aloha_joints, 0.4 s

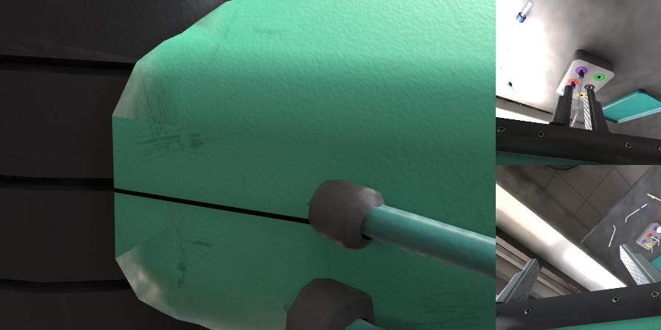R joints 110 10 -90 82 109 -96 73, 577 45 381, 0 0 -100, 0 100 0, 110. L joints 96 57 -121 95 80 -35 19, 678 347 76, 45 -21 -87, 43 90 0, 17. Torso joints 699. Camera 208 569 479, 76 -22 -62, -35 -93 -10
[1.680, 0.989, -2.120, 1.663, 1.397, -0.603, 0.339, 0.15, 1.919, 0.180, -1.566, 1.429, 1.899, -1.683, 1.269, 1.00, 0.699]

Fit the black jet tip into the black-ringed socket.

[1.677, 0.985, -2.119, 1.657, 1.401, -0.601, 0.335, 0.00, 1.918, 0.180, -1.566, 1.428, 1.899, -1.683, 1.268, 1.00, 0.698]
